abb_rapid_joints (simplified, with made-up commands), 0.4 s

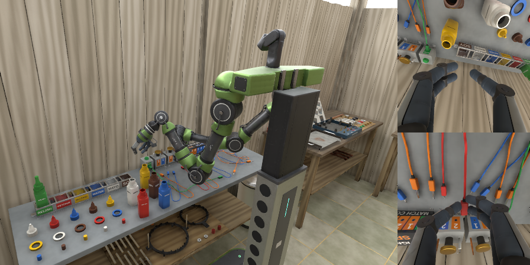R joints -45 33 68 -38 -110 -64, 548 145 93, 17 11 -98, -21 97 7, 6, tips 0 -11 144, 12 11 146, -12 13 146. L joints 24 11 132 -36 -104 -115, 481 461 271, 43 12 -90, -20 98 3, 22, tips 0 20 145, 12 -19 147, -12 -19 147. Torso joints 698. Base. Camera -669 1015 902, 71 -60 -38, -63 -78 5
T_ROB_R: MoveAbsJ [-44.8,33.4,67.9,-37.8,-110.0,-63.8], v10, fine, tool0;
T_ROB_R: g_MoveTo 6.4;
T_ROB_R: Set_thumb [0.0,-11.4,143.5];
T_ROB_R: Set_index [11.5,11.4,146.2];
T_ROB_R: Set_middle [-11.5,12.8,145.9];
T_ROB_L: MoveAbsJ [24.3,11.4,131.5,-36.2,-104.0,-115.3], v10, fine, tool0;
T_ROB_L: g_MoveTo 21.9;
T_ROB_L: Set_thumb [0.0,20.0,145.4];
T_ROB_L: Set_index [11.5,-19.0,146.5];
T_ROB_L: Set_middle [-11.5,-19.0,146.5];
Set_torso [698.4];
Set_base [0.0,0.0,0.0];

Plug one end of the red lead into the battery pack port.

T_ROB_R: MoveAbsJ [-46.0,30.9,82.0,-43.4,-105.1,-81.8], v150, fine, tool0;
T_ROB_R: g_MoveTo 0.0;
T_ROB_R: Set_thumb [0.0,3.8,136.4];
T_ROB_R: Set_index [11.5,-2.8,140.0];
T_ROB_R: Set_middle [-11.5,-0.6,140.7];
T_ROB_L: g_MoveTo 22.2;
T_ROB_L: Set_thumb [0.0,20.3,145.5];
T_ROB_L: Set_index [11.5,-19.3,146.6];
T_ROB_L: Set_middle [-11.5,-19.3,146.6];
Set_base [-0.1,0.0,0.0];
